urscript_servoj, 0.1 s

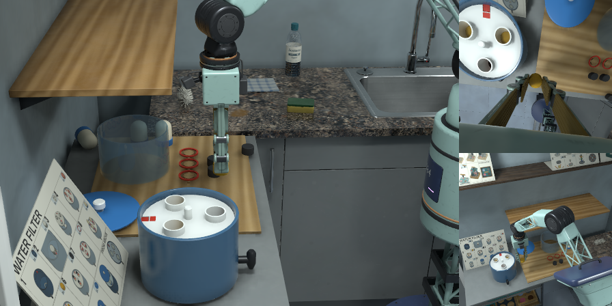R joints -22 37 94 -1 50 23, 778 302 212, -1 -2 -100, 0 -100 2, 37. Torso joints 216. Camera 837 1749 946, -5 -89 -45, -100 5 0
servoj([-0.3902, 0.6482, 1.6400, -0.0202, 0.8697, 0.4047])
rq_move(201)
set_torso([0.216])

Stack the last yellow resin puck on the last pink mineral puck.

servoj([-0.4498, 0.6796, 1.5554, -0.0004, 0.9114, 0.4502])
rq_move(222)
